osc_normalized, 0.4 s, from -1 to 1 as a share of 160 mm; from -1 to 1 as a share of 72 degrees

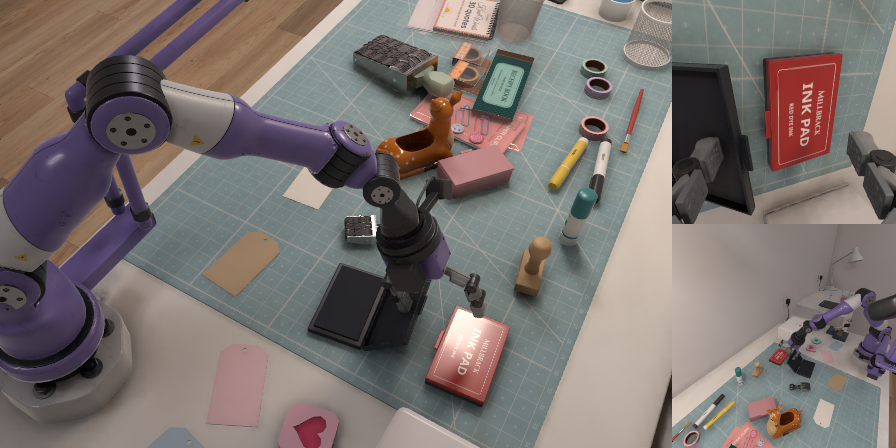R 366 265 63, 43 6 -90, 89 14 43, 82. Camera 460 -148 715, -32 55 -77, 86 51 0

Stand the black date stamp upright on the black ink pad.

[0.056, 0.008, -0.151, 0.000, 0.000, 0.000, -1.00]
